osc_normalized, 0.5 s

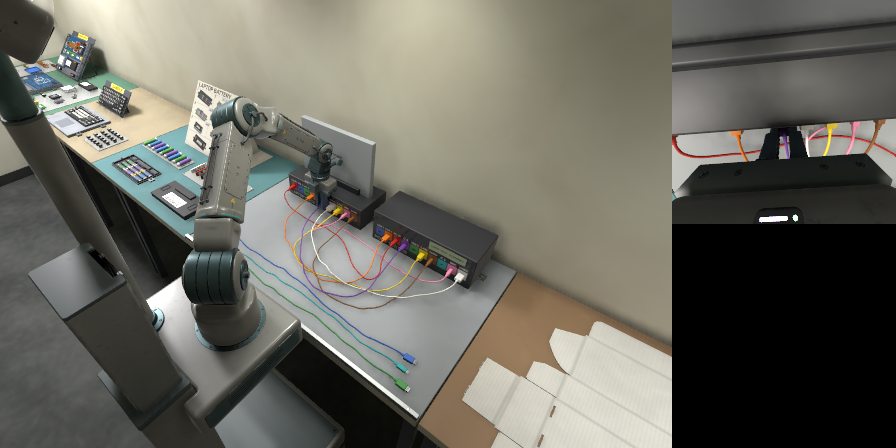R 609 198 53, 0 0 -100, -2 -100 0, 12. Base. Camera -180 -532 890, 58 49 -66, 64 -77 -1

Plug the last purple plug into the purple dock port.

[0.087, -0.006, -0.001, 0.000, 0.000, 0.000, 1.00, -0.001, 0.000, 0.002]
